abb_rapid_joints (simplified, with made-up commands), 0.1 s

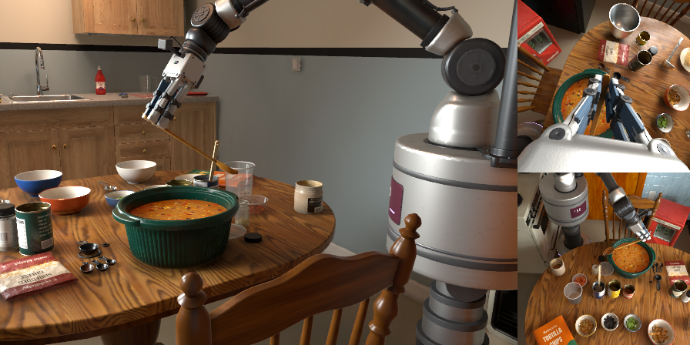R joints 6 47 72 40 46 101, 711 45 339, 38 42 -82, 75 -67 0, 15. Torso joints 152. Camera 292 1090 483, 16 -96 -24, -98 -17 2
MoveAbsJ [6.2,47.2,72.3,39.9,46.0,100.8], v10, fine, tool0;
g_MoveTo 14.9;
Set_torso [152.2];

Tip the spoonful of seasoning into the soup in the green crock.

MoveAbsJ [3.0,51.3,64.5,39.2,47.2,105.3], v400, fine, tool0;
g_MoveTo 0.0;
